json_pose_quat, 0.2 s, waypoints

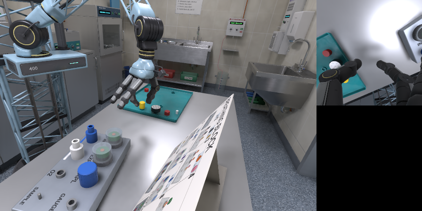R 718 152 131, -1 -6 -100, -17 -98 6, 38, tips 0 -32 176, 30 124 157, 0 29 178, -30 123 158. Base. Camera 1181 -348 439, -55 72 -43, 77 63 6
{"arm": {"position": [0.718, 0.152, 0.131], "rotation": [0.030, 0.996, -0.084, -0.002], "gripper": 0.038, "thumb": [0.000, -0.032, 0.176], "index": [0.030, 0.124, 0.157], "middle": [0.000, 0.029, 0.178], "ring": [-0.030, 0.123, 0.158]}, "base": [0.000, 0.000, 0.000]}

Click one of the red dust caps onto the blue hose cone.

{"arm": {"position": [0.724, 0.216, 0.131], "rotation": [0.025, 0.997, -0.078, -0.001], "thumb": [0.000, -0.031, 0.175], "ring": [-0.030, 0.125, 0.157]}}
